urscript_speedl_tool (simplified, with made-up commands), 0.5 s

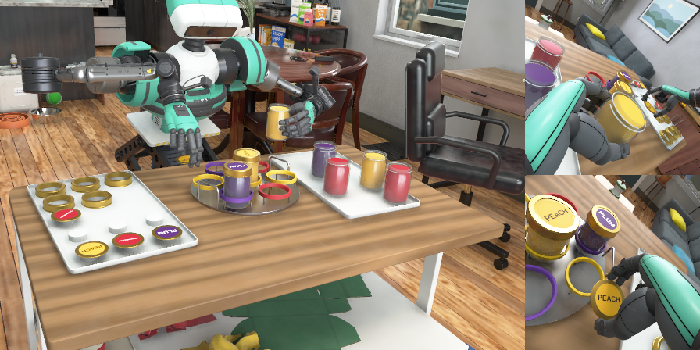R -160 488 1306, 1 100 -2, 49 -2 -87, 61, tips 15 9 124, 24 85 126, 6 85 125, -10 40 64, -21 39 58. L 72 441 1525, -91 24 -34, -35 1 94, 59, tips 14 -10 124, 21 -85 125, 4 -85 125, -13 -85 122, -27 -80 109. Base. Camera 580, 2 37 93, 100 -6 0

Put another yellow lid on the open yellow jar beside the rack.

right: speedl(in_tool([0.211, -0.095, -0.038, 0.01, 0.02, -0.36]), a=5)
right: rq_move(101)
right: set_thumb([0.000, 0.000, 0.000])
right: set_index([0.000, 0.000, 0.000])
right: set_middle([0.000, 0.000, 0.000])
right: set_ring([0.000, 0.000, 0.000])
right: set_little([0.000, 0.000, 0.000])
left: speedl(in_tool([-0.095, 0.064, 0.144, -0.03, 0.00, 0.01]), a=5)
left: rq_move(136)
left: set_thumb([0.002, 0.000, 0.000])
left: set_index([0.000, 0.000, 0.000])
left: set_middle([0.000, 0.000, 0.000])
left: set_ring([0.000, 0.002, -0.001])
left: set_little([0.000, 0.000, 0.000])
set_base([0.000, 0.000, 0.000])
